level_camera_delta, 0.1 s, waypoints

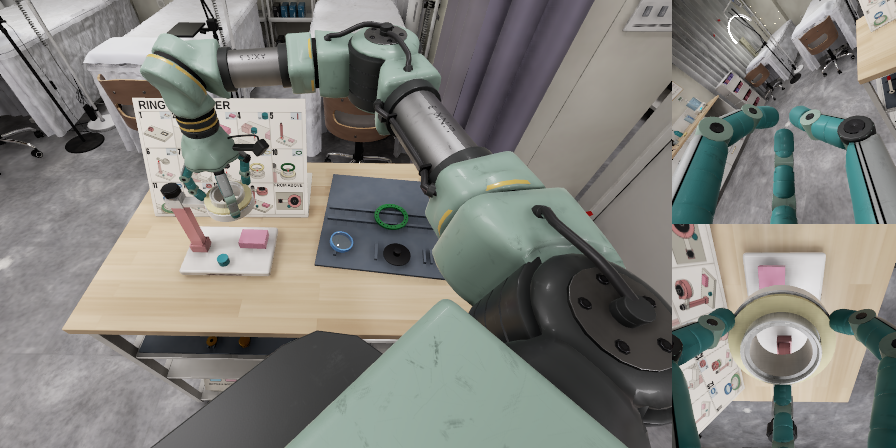R -216 414 437, 0 100 2, -52 2 -86, 87, tips 0 -53 147, 44 24 146, -45 24 147. L -513 293 -205, -41 10 91, 90 18 39, 12, tips 0 14 147, 12 -7 146, -13 -7 146. Base. Head -40 49. Camera 1415, 0 75 66, 100 0 0

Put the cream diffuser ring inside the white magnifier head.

R500500500498500500486t500501500i500499500m500500500 L500500500500500500501t500500500i500500500m500500500 B500500500 E501500
